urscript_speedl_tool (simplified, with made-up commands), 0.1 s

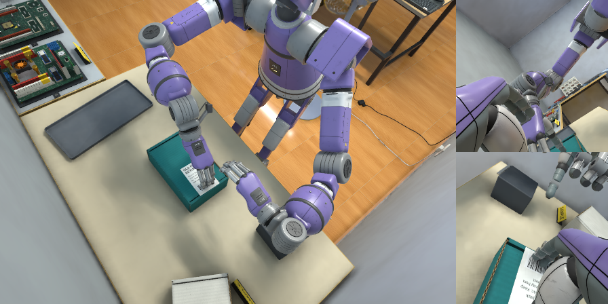R 7 865 426, -3 100 4, 49 5 -87, 96, tips 15 -12 123, 21 106 124, 4 103 126, -13 107 121. L 100 767 350, -47 68 57, 43 74 -52, 68, tips 15 -5 124, 21 -88 125, 4 -88 125, -13 -89 122. Base. Camera 960, 9 87 49, 99 -10 0

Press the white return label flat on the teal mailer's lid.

right: speedl(in_tool([-0.003, -0.009, -0.069, 0.00, 0.00, 0.00]), a=5)
right: rq_move(0)
right: set_thumb([0.000, 0.000, 0.000])
right: set_index([0.000, 0.000, 0.000])
right: set_middle([0.000, 0.000, 0.000])
right: set_ring([0.000, 0.000, 0.000])
left: speedl(in_tool([0.000, 0.000, 0.000, 0.00, 0.00, 0.00]), a=5)
left: rq_move(74)
left: set_thumb([0.000, 0.000, 0.000])
left: set_index([0.000, 0.000, 0.000])
left: set_middle([0.000, 0.000, 0.000])
left: set_ring([0.000, 0.000, 0.000])
set_base([0.000, 0.000, 0.00])
